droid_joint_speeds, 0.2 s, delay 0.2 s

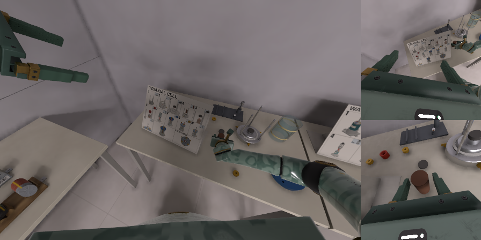R joints 40 38 -82 91 10 -82 -54, 512 -265 906, 77 -30 -56, -35 -94 1, 58. L joints 79 71 -31 134 -117 93 -25, 396 230 1411, 69 -45 -57, -71 -59 -40, 110. Torso joints 475. Base. Camera 108 -3 1512, 68 -3 -73, -4 -100 0

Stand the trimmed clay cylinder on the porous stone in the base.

[0.00, -0.01, 0.00, -0.02, 0.00, 0.00, 0.00, 0.54, 0.00, 0.00, 0.00, 0.00, 0.00, 0.00, 0.00, 0.00, 0.000, 0.000, 0.000, 0.00]
